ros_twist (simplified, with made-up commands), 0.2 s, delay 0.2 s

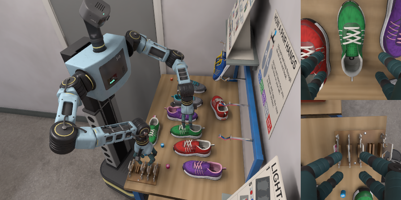R 406 -239 919, 2 -8 -100, -96 -27 0, 26, tips 19 -21 131, 19 21 131, -19 21 131, -19 -21 131. L 488 90 914, 5 2 -100, -27 96 0, 85, tips 18 51 131, 19 -50 131, -19 -50 131, -19 50 131. Base. Camera 806 -667 1835, -44 59 -67, 86 50 -12

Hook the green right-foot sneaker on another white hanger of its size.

right_twist: {linear: {x: 0.007, y: 0.002, z: -0.050}, angular: {x: 0.00, y: 0.00, z: 0.02}}
right_gripper: {position: 0.016}
right_thumb: {thumb_x: 0.000, thumb_y: 0.000, thumb_z: 0.000}
right_index: {index_x: 0.000, index_y: -0.010, index_z: -0.003}
right_middle: {middle_x: 0.000, middle_y: -0.010, middle_z: -0.003}
right_ring: {ring_x: 0.000, ring_y: 0.008, ring_z: -0.002}
left_twist: {linear: {x: 0.039, y: 0.018, z: -0.071}, angular: {x: 0.06, y: -0.15, z: 0.04}}
left_gripper: {position: 0.085}
left_thumb: {thumb_x: 0.000, thumb_y: 0.000, thumb_z: 0.000}
left_index: {index_x: 0.000, index_y: 0.000, index_z: 0.000}
left_middle: {middle_x: 0.000, middle_y: 0.000, middle_z: 0.000}
left_ring: {ring_x: 0.000, ring_y: 0.000, ring_z: 0.000}
cmd_vel: {linear: {x: 0.000, y: 0.000}, angular: {z: 0.00}}
